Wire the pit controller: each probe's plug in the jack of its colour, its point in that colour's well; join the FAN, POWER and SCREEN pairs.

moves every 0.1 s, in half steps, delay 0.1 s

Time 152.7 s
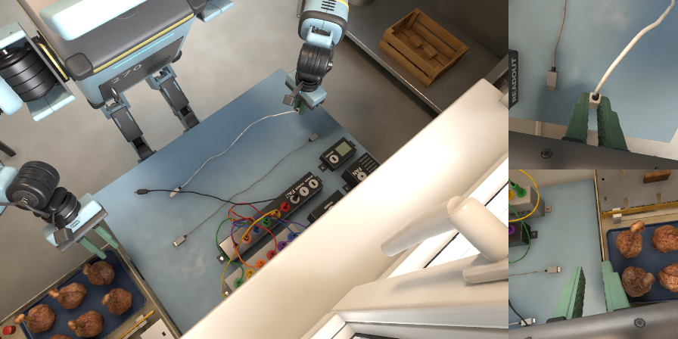C567 R425701285541582460430500429022e326660310 L540725386490599491438501578012e554657466

L495474374459498549500
L495476374459496549500
L496478375459496549500e501552436
L502492380470498540500e494546420
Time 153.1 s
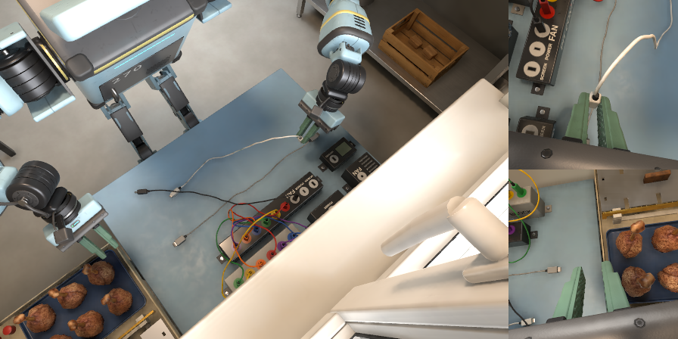C567 R425701285541582460430500429022e326660310 L539718355452578459436501577012e555666454

L510512390486498520500e486534400
L512534409496498505500e482528405
L510548438e482528431
L505554465e485528452
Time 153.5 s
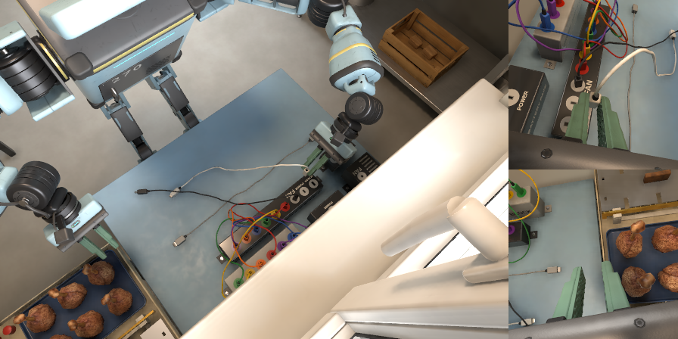C567 R425701284541582460430500429022e326660310 L542723336446570454435500576012e552672436

L501550486
L498538496
L498520499
hold
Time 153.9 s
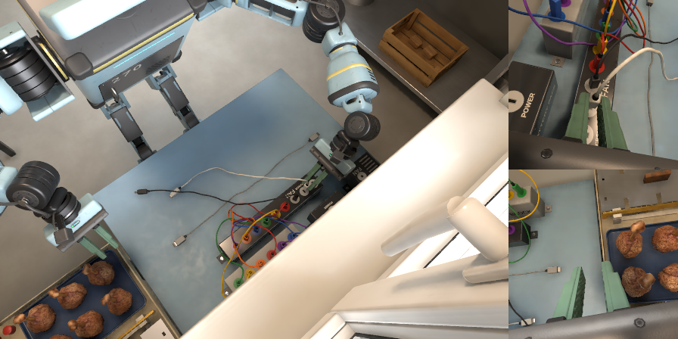C567 R426701285541582460430500429022e326660310 L542730334446570454435500576012e551676432

hold
hold
hold
L500510500
L500518500
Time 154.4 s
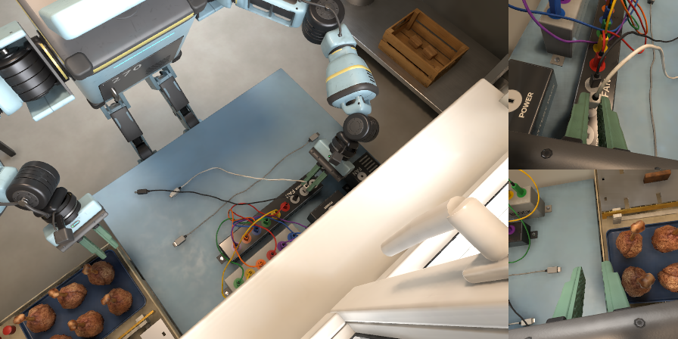C567 R425701285541582460430500429022e326660310 L542731333446571454435500576012e551677432

L500518500
L500514500
L500516500
L500522500
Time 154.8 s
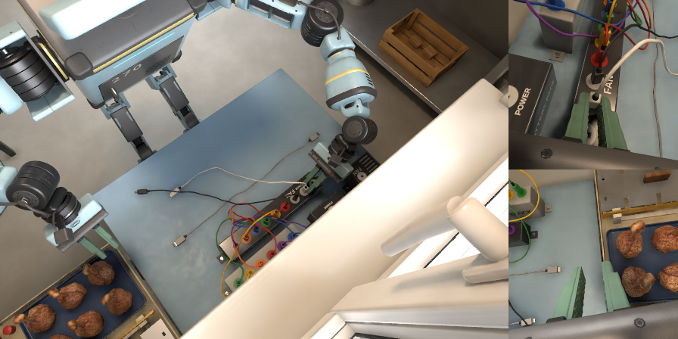C567 R425701285541582460430500429022e326660310 L542735333446570454435500576012e550679431

L500530500
L500534500
L500534500
L499532502
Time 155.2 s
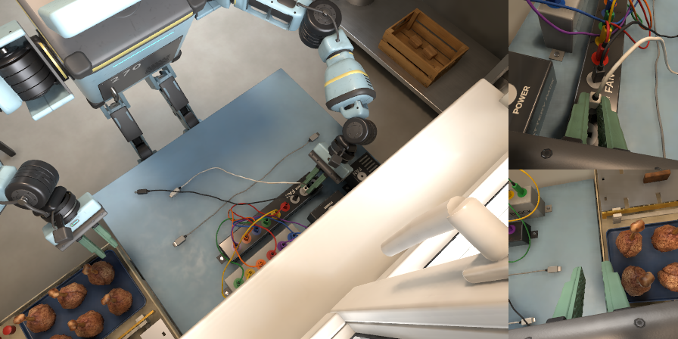C567 R425701285541582460430500429022e326660310 L542735333445569453435500576012e550681431

L499524502
L499516502
L499506502
L500500500e501488498
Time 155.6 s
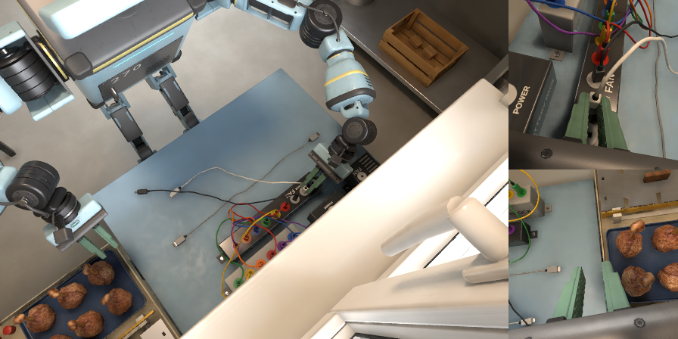C567 R425701285541582460430500429022e326660310 L542735333446570453435500576012e550680432

L498498499
hold
hold
hold
L499498502
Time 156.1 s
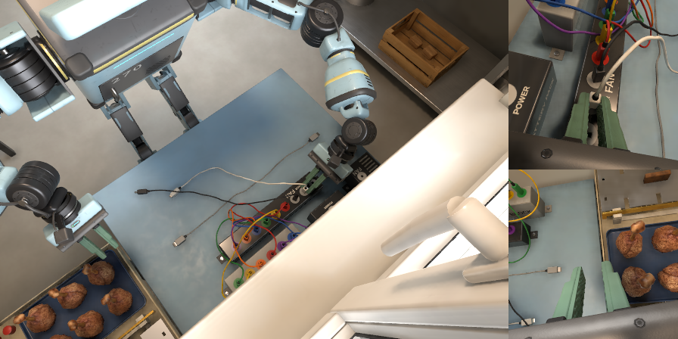C567 R426701285541582460430500429022e326660310 L542735333446571454435500576012e550679431

L499498502500500500510
hold
hold
hold
hold
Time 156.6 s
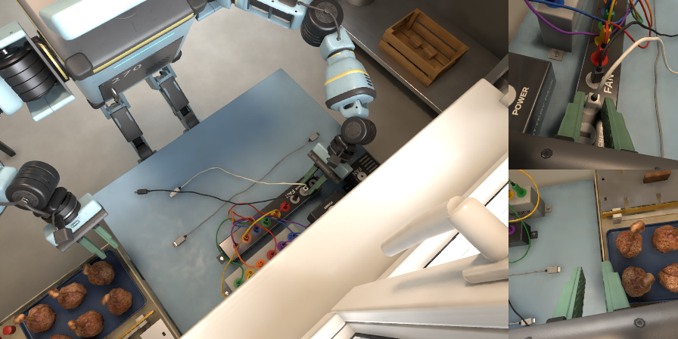C567 R425701285541582460430500429022e326660310 L542735334446571454435500576022e550679431

hold
L512484510
L523466522
L520462532508500491500
L507472542518502481500
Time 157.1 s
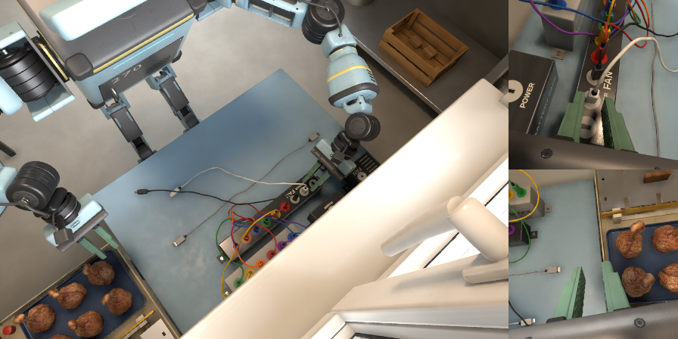C567 R426701285541582460430500429022e326660310 L546730338448573456435500576022e552675435

L490478546531502466500e507426514
L478484552542500452500e499408502
L471484557546500444500e490404487
L470484561547500443500
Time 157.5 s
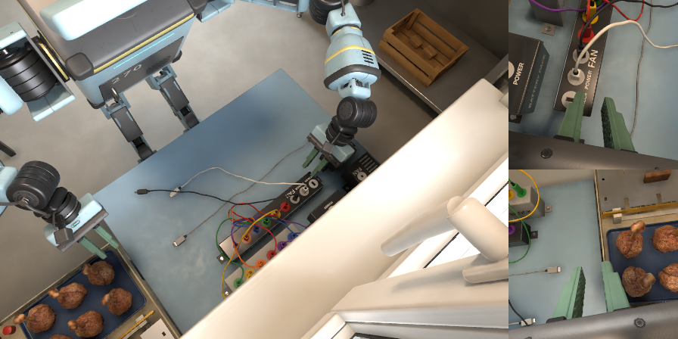C567 R425701285541582460430500429022e326660310 L543726347471593475435500576022e552657436

L476486561550500443500
L486490561550500443500e461434440
L500502560551502441500e455448429
L516512560551502441504e457478426
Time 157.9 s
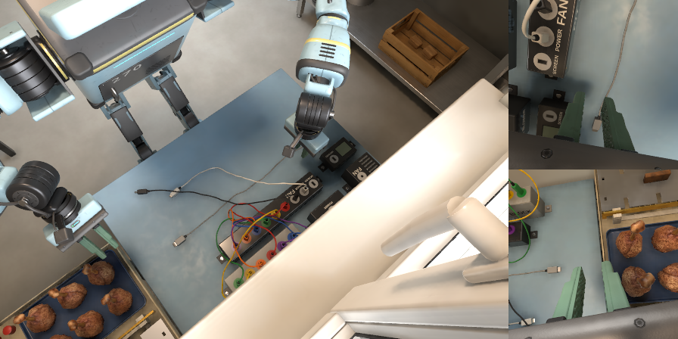C567 R425701285541582460430500429022e326660310 L539723362520597515436501577022e544643425

L528522554549500444500e461508424
L535532549545500449500e472538433
L531542538533500463500e486550455
L523554529519500480500e494548472
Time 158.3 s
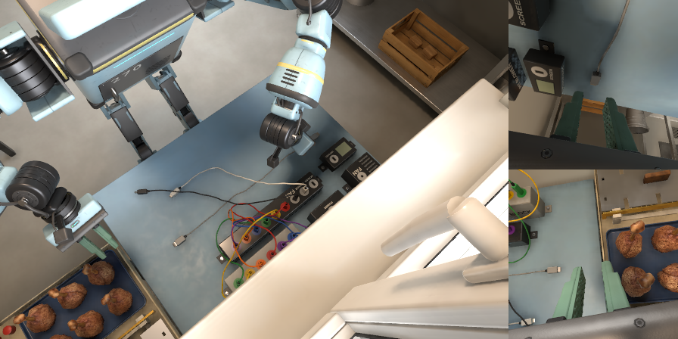C567 R425701285541582460430500429022e326660310 L545728372550576541436500577026e539648412

L514552517508500491500e499534486
L509544508e499526492
L503528503
hold
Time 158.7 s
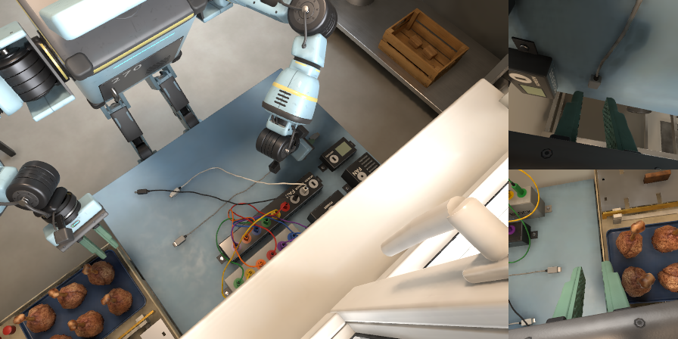C567 R425701285541582460430500429022e326660310 L548739375555570545436500577026e539655410

hold
hold
L509510508e511516512
L519522518e521530522
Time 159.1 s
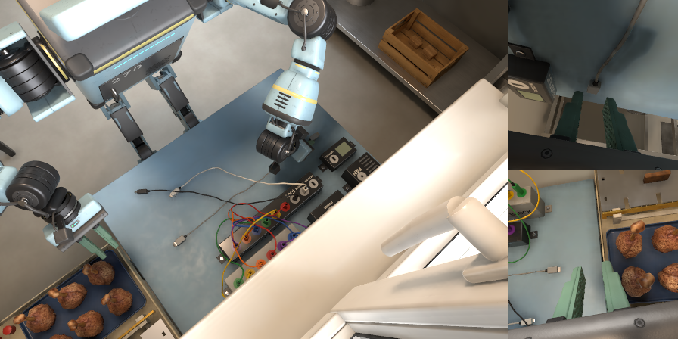C567 R425701285541582460430500429022e326660310 L549740376554571545436501577026e540656411

L525528523502502501500
L522526521
L517522514
L512518510e510518513
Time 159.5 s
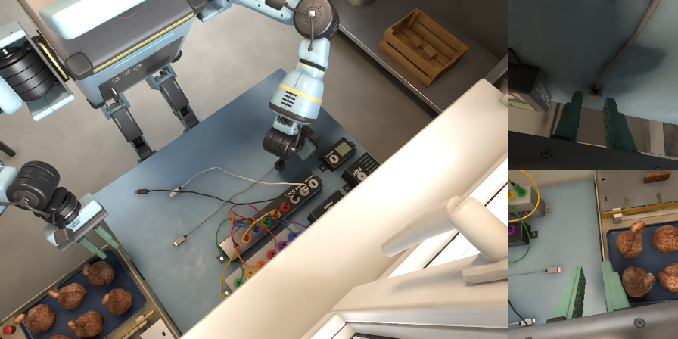C567 R425701285541582460430500429022e326660310 L553745380555571545437500577026e543660414

L508512506e510522513
L503506503e508518512
hold
hold
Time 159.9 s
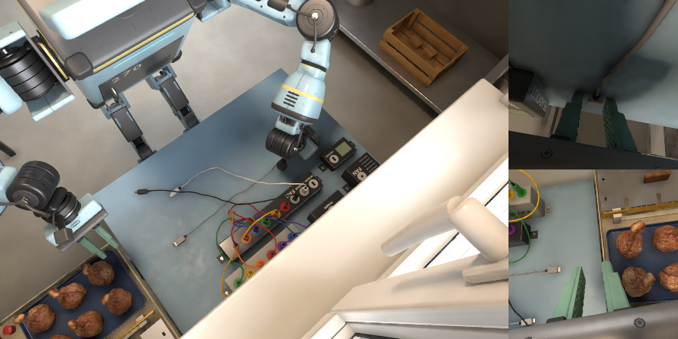C567 R425701285541582460430500429022e326660310 L554747381555571545436500577026e544664417

hold
L500502500500500500474
hold
hold
hold
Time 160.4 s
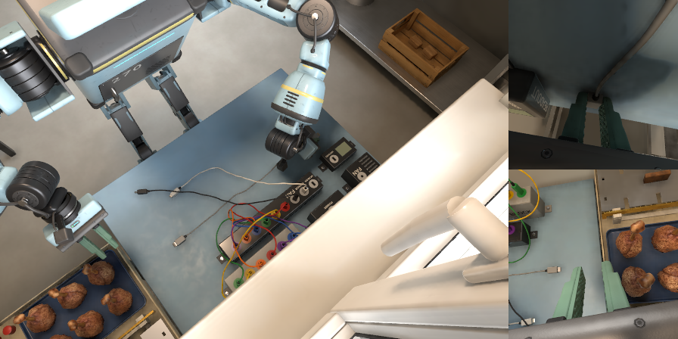C567 R425701285541582460430500429022e326660310 L554747380555571545437500577016e544664416

L497496500495500506500
L496486499486500517500
L494472495475500531500
L489460491466500542500
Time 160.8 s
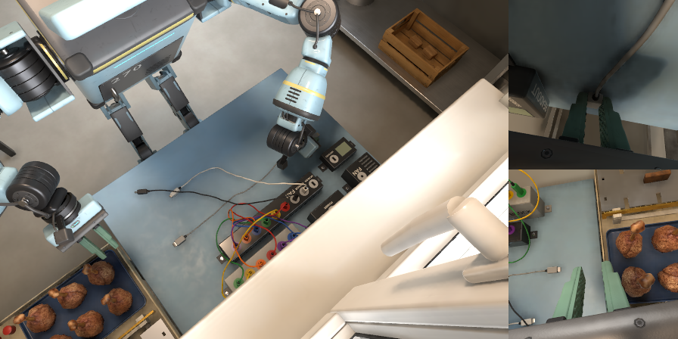C567 R425701285541582460430500429022e326660310 L554744380546581537437500577016e548660424

L486452486458500551500
L487450479454498556500e529486607
L484450469453498557500e519496593
L485448459452500559500
